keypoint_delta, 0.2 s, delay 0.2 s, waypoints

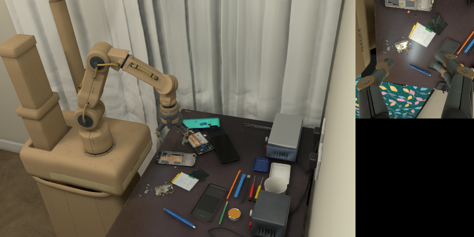R -95 853 991, -1 100 0, 100 1 -8, 62, tips 0 -41 123, 10 36 123, -10 36 123. Camera 1788, -6 61 79, 100 9 0

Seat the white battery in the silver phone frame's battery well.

R497539501518501554487499446t500498499i500506500m500506500
